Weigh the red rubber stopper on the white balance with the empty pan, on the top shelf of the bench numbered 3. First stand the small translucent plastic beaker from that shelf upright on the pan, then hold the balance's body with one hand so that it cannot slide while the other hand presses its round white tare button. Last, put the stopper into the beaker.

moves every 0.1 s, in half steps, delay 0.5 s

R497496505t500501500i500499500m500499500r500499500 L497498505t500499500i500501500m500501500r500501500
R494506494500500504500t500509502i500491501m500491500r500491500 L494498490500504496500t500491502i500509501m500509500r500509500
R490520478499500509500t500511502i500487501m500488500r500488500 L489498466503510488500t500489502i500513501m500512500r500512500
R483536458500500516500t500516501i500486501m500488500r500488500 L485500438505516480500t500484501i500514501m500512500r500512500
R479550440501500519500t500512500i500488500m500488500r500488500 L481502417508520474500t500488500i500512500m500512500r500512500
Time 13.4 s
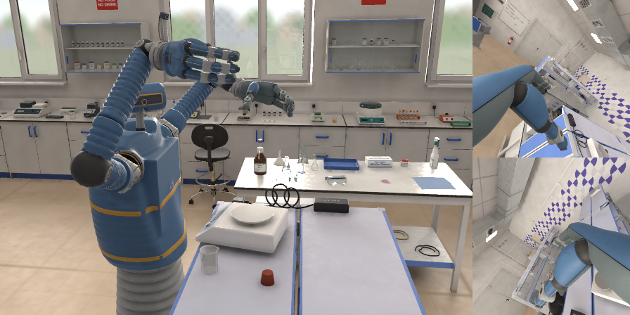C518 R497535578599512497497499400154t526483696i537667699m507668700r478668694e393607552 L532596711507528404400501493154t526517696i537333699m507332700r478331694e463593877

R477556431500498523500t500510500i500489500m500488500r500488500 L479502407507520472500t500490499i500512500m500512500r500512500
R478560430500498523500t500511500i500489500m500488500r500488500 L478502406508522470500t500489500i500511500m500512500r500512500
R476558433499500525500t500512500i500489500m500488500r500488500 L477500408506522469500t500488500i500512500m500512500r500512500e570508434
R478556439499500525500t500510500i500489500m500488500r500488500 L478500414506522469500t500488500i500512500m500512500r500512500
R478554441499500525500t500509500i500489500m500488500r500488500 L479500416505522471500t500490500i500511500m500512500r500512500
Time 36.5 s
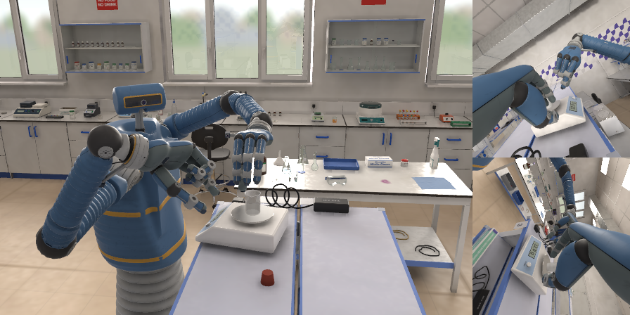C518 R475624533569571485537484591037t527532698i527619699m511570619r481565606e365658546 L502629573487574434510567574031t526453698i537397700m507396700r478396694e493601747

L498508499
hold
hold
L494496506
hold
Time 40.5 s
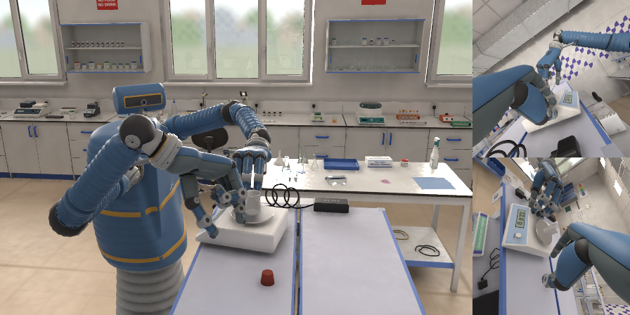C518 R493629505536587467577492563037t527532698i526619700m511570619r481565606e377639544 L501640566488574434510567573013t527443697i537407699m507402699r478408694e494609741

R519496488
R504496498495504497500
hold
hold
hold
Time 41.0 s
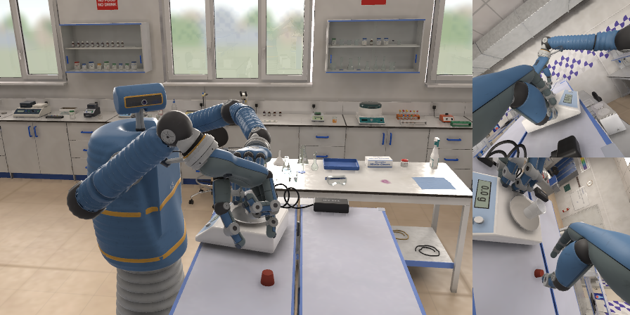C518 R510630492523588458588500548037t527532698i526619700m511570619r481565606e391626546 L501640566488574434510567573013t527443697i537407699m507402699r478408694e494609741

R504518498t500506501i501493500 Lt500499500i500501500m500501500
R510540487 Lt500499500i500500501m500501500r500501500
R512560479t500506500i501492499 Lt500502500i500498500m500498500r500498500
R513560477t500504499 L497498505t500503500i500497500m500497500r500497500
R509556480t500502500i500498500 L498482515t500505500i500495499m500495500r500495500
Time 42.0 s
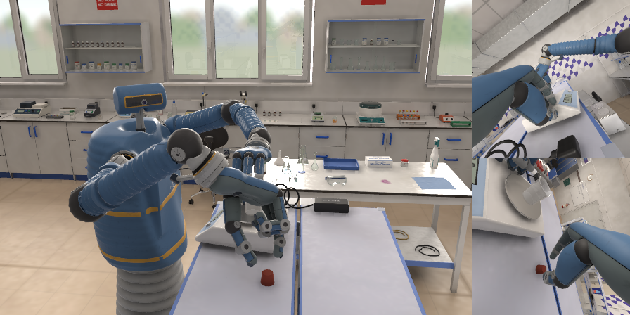C518 R514641485523586455589501546025t527539698i528611700m511570619r481565606e392628546 L501640566488574434510567573017t526445697i537405699m507400699r478406694e493609741

R495498504 L503406555512482500500
L503416548512482500500
L502430540510484499500
L503440534508486498500
L502462524
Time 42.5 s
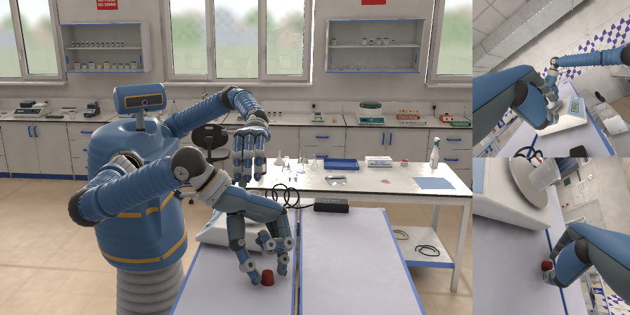C518 R516649482523586455589500546025t527539698i527611700m511570619r481565606e391631545 L503623576492575435506566575036t526455697i537394699m507393699r478393694e492595751

L500482516505496499500
L498496508503498499500
hold
hold
hold
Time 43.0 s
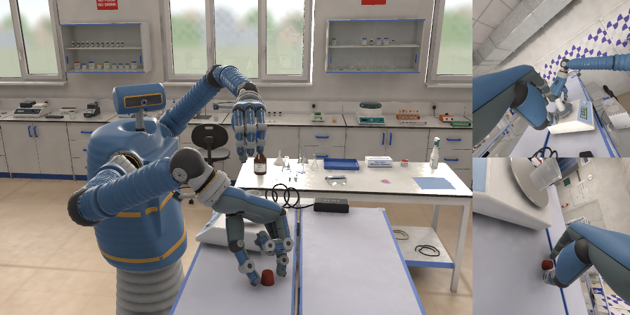C518 R515649482523586455589500546025t527539698i527611700m511570619r481565606e391631545 L504607586500579439496561579037t526456697i537394699m507394699r478393694e478573758

hold
L496496507
R494496506 L492494509
L492494509
R496496507
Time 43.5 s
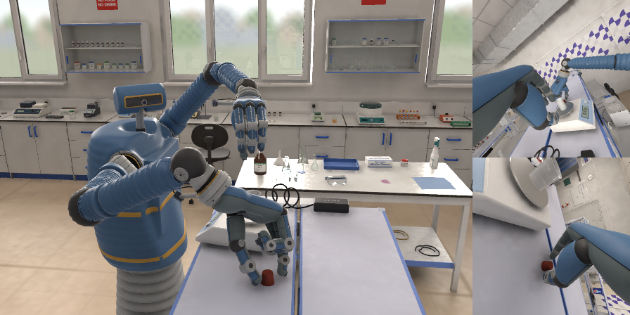C518 R516649482523586455589500546025t527539698i527611700m511570619r481565606e391631545 L505606586501580441495559580037t526456697i537394699m507394699r478393694e474570759

hold
hold
hold
Rt500505500i501494500
hold
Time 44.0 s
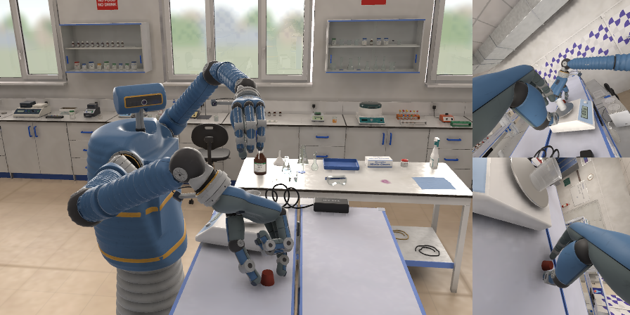C518 R516649482523586455589500546025t527539698i527611700m511570619r481565606e391631545 L504605587501580440495560580037t526456697i537394699m507394699r478393694e474569759

Rt500505500i501493500
Rt500505500i500494500
Rt500505500i500494500
Rt499505500i500494500
Rt500505500i501494500
Rt499501500i500498500
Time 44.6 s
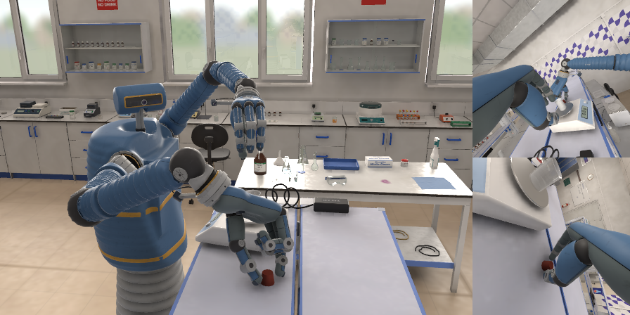C518 R516649482523586455589500546018t527544698i529605700m511570619r481565606e391631545 L504605587501580441495559580037t526456697i537394699m507394699r478393694e474569759

Rt501503499i501496499m500500498r500500498
Rm500500495r500500496
R495478509t501506499i501494499m500499495r500500495
R495448513m500500495r500500495e535478507
R495412520m500500496r500501496
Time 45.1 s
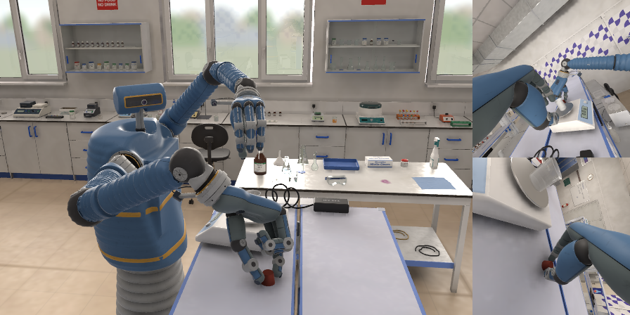C518 R516649482523586455589500546010t526549699i529599701m511570619r481565606e391631545 L504605587501580441495559580037t526456697i537394699m507394699r478393694e474569759

R496388528
R494378538
R491376552
R488388569
R485404586m500500498r500500499
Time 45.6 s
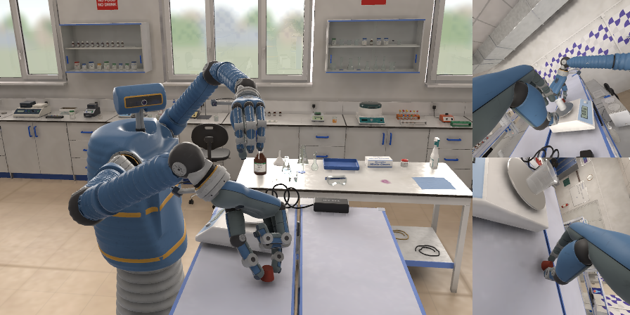C518 R515644483524586455589500546009t527549699i529598701m511570613r481565600e392630545 L504606587501580441495559580037t526456697i537394699m507394699r478393694e474569759

R485426602
R483446615
R483464622
R483476626
R482484623
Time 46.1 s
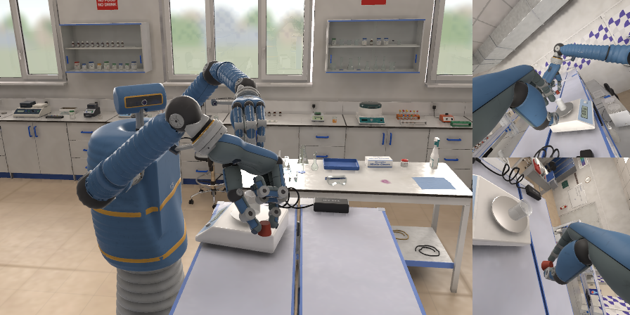C518 R514618493524586455589499546009t527549699i529598701m511570611r481566599e398619548 L504605587501580440495559580037t526456697i537394699m507394699r478393694e474569759

R482488616
R485494602
R487500587
R491512564
R493522540
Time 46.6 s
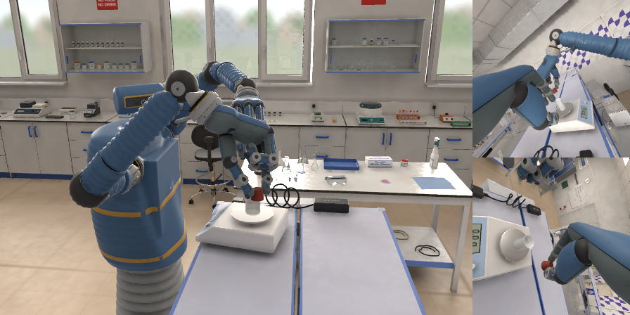C518 R511609518523585453589500545009t527549699i529598701m511570610r481566598e393619548 L504605587501580441495559580037t526456697i537394699m507394699r478393694e474569759

R495524520
hold
hold
R497496505
hold
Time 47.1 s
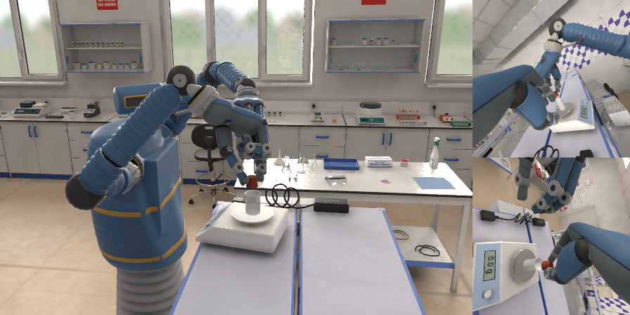C518 R508609538523585453589500545009t527549699i529598701m511570610r481566598e390620547 L504605587501580441495559580037t526456697i537394699m507394699r478393694e474569759

hold
hold
hold
R499498502
hold
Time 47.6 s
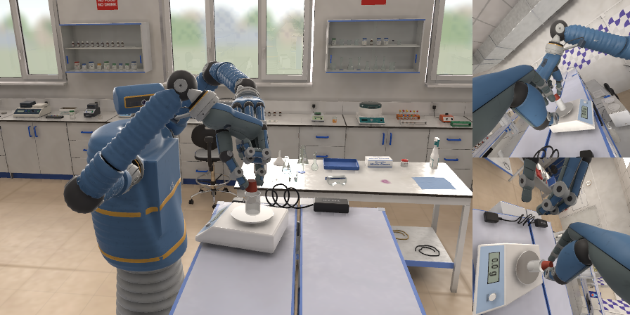C518 R508613539523586455589500546009t527549699i529598701m511570610r481566598e389622547 L504606587501580441495559580037t526456697i537394699m507394699r478393694e474569759

hold
hold
hold
R496498507
R498502508
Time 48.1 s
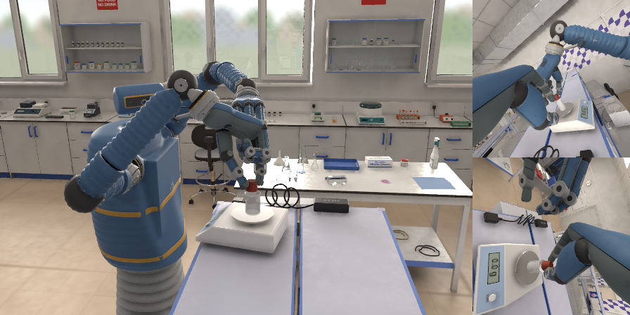C518 R509613539523586455589500546009t527549699i529598701m511570610r481566598e389622547 L504605587501580441495559580037t526456697i537394699m507394699r478393694e474569759

R497508505
R497508505
R498508503
R497506505
hold
hold
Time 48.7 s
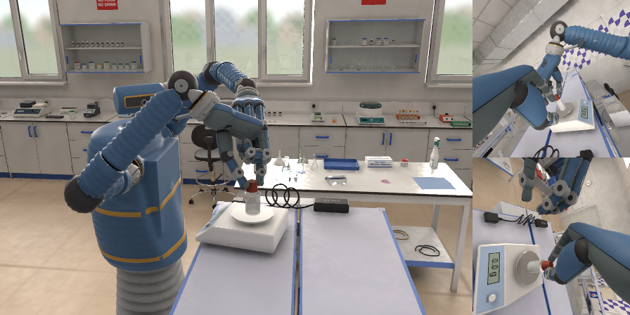C518 R509613539523586455589500546009t527549699i529598701m511570610r481566598e389622547 L504605587501580440495559580037t526456697i537394699m507394699r478393694e474569759

hold
hold
hold
R497496501
R498496499
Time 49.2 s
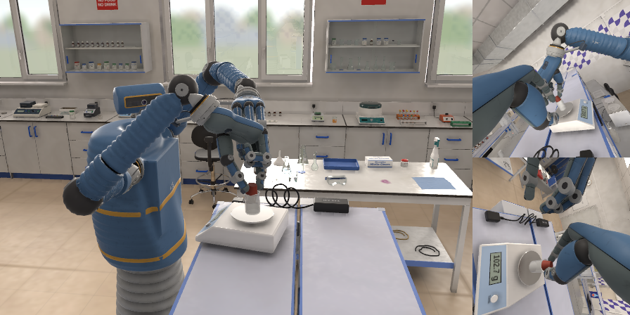C518 R509616539523586455589500546009t526549699i529598701m511570610r481566598e388624546 L504606587501580441495559580037t526456697i537394699m507394699r478393694e474569759

hold
R499494502
hold
R497494505
hold
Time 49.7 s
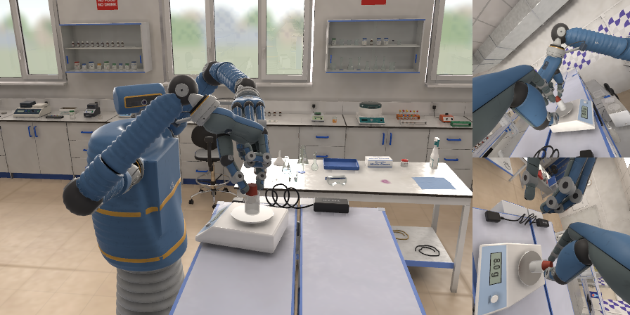C518 R509616539523586455589500546009t526549699i529598701m511570610r481566598e388624546 L504605587501580441495559580037t526456697i537394699m507394699r478393694e474569759

hold
hold
Rt501503499i500498499
Rt501500500i500499500
Rt500498500i500502500
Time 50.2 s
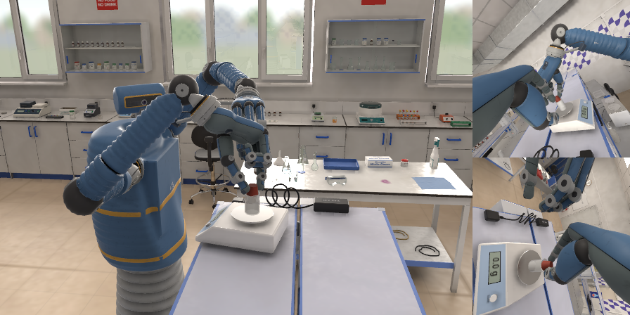C518 R509616538523586455589500546009t526549699i529598701m511570610r481566598e388624546 L504605587501580441495559580037t526456697i537394699m507394699r478393694e474569759

Rt500497500i500503500
R497496505t500496500i500504500
Rt500493500i499508500m500500503r500500502
Ri499509499r500499505
Rt500496499i499507499m500500503r500499507
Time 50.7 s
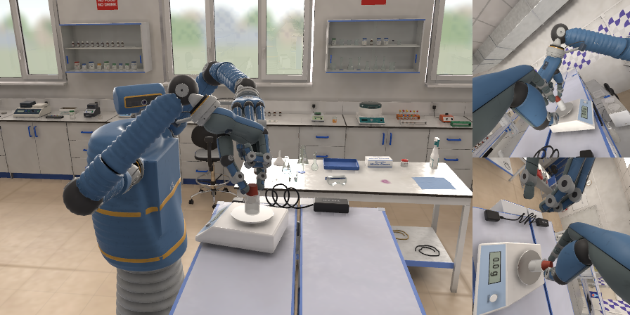C518 R509616538523586455589500546011t527548699i529599701m511570610r481566598e388624546 L504605587501580441495559580037t526456697i537394699m507394699r478393694e474569759

Ri499503499m500500504r500499506
hold
R494478506m499500504r500500502
R492448509m499500504
R478418506e526464510
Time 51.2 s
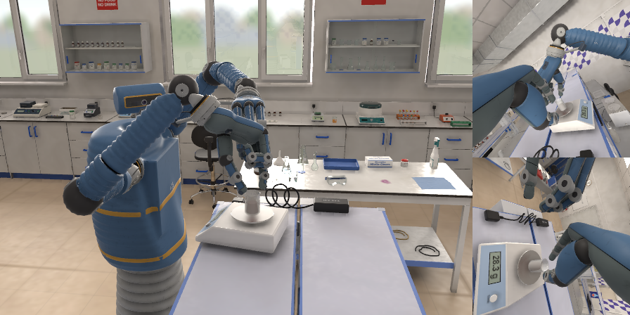C518 R509616539523586455589500546022t527541699i529608700m511570612r482565601e388624546 L504605587501580441495559580037t526456697i537394699m507394699r478393694e474569759

R459404495
R440410480m500500501
R429424466
R431442460
R439454462
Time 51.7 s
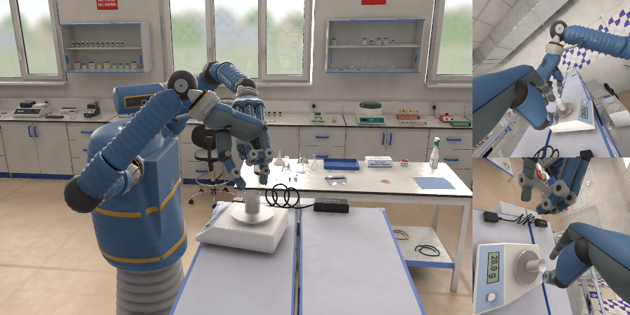C518 R508611539523586455589500546023t527540698i528610700m510570618r482565606e389622547 L504606587501580441495559580037t526456697i537394699m507394699r478393694e474569759

R455468474
R475480491
hold
hold
hold
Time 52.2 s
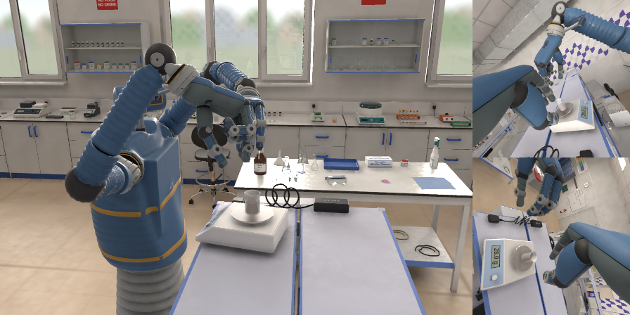C518 R495593532524586456589499546023t527540698i528610700m511570619r482565606e390615549 L504605587501580440495560580037t526456697i537394699m507394699r478393694e474569759

hold
hold
hold
hold
hold
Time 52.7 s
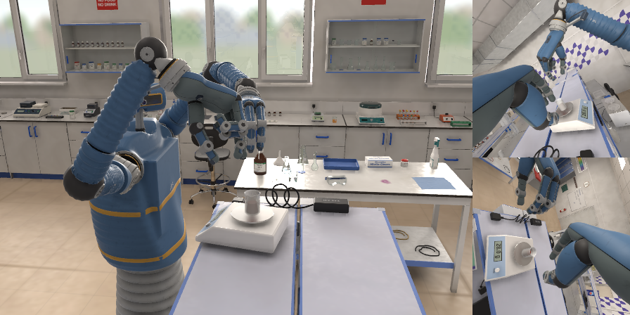C518 R491591530523586455589500546023t527540698i528610700m511570619r482565606e389614549 L504605587501580440495560580037t526456697i537394699m507394699r478393694e474569759

hold
hold
hold
hold
hold
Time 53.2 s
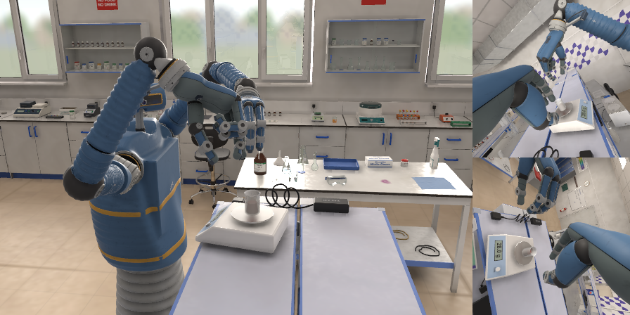C518 R491591529523586455589500546023t527540698i528610700m511570619r482565606e389614549 L504606587501580441495559580037t526456697i537394699m507394699r478393694e474569759

hold
hold
hold
hold
hold
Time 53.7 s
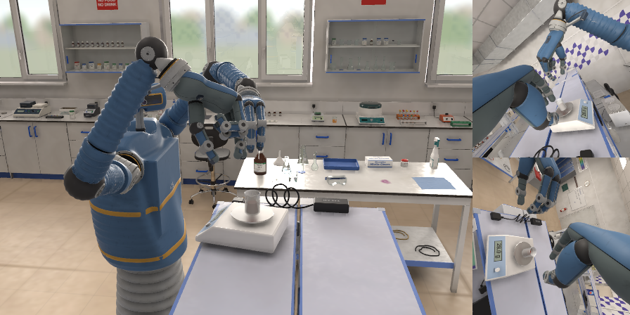C518 R491591530523586455589500546023t527540698i528610700m511570619r482565606e389614549 L504605587501580440495559580037t526456697i537394699m507394699r478393694e474569759

hold
hold
hold
hold
hold
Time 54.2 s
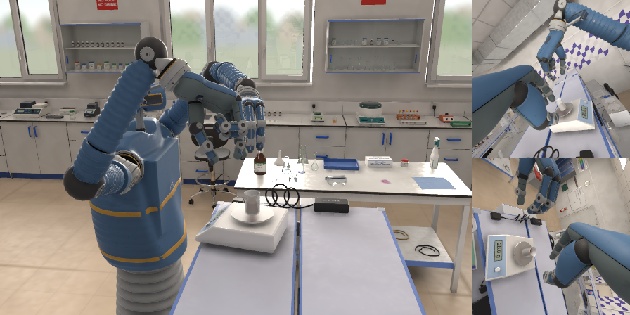C518 R491591529523586455589500546023t527540698i528610700m511570619r482565606e389614549 L504605587501580441495559580037t526456697i537394699m507394699r478393694e474569759

done
